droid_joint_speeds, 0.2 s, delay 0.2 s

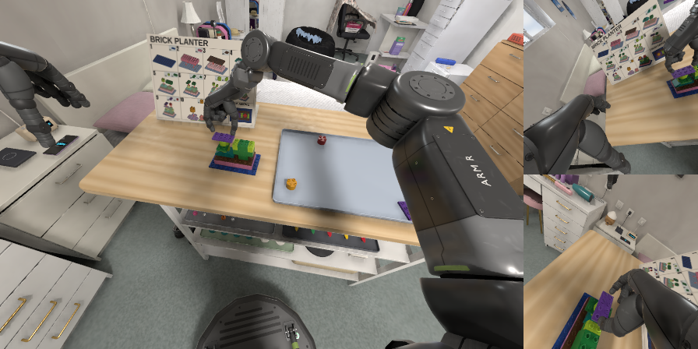R joints 111 19 -94 64 119 -62 -24, 609 2 130, -10 4 -99, 39 92 0, 30, tips 15 16 125, 15 78 125, 6 44 74, -10 40 65, -21 40 57. L joints 98 50 -43 110 71 -111 46, 497 261 262, 0 -1 -100, -100 0 0, 96, tips 15 12 123, 21 -106 124, 4 -106 125, -13 -107 122, -28 -104 102. Torso joints 172. Base. Head -11 40. Camera 166 -15 447, 62 -15 -77, -20 -98 4

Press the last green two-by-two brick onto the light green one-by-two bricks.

[0.08, 0.73, -0.07, 0.83, -0.10, 0.08, 0.15, 0.73, 0.000, 0.000, 0.000, 0.000, 0.000, 0.000, 0.000, 0.000, 0.000, 0.000, 0.000, 0.000, -0.001, -0.001, 0.008, -0.03, 0.02, 0.00, 0.00, 0.00, 0.02, -0.01, 0.00, 0.000, 0.000, 0.000, 0.000, 0.000, 0.000, 0.000, 0.000, 0.000, 0.000, 0.000, 0.000, 0.000, 0.000, 0.000, 0.005, 0.000, 0.000, 0.00, 0.00, 0.00]
